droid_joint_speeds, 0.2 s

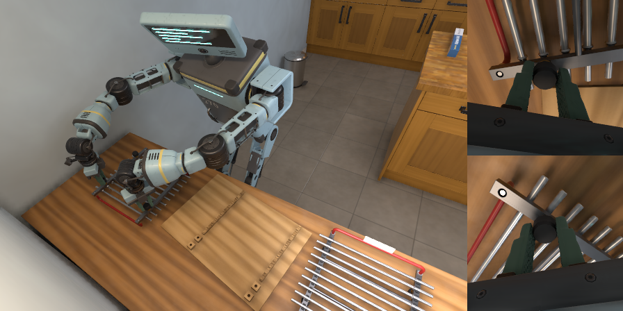R joints 115 21 -108 49 -78 77 59, 660 -239 884, 0 0 -100, -54 -84 0, 26. L joints 107 3 -90 49 85 -85 -59, 621 38 882, 0 0 -100, -96 26 0, 27. Torso joints 428. Base. Camera 811 745 1754, -50 -49 -71, -64 77 -8

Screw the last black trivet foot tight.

[0.02, -0.02, -0.07, -0.03, 0.07, -0.02, 2.16, 1.00, 0.05, -0.03, -0.12, -0.07, 0.11, 0.05, -2.27, 1.00, 0.000, 0.000, 0.000, 0.00]
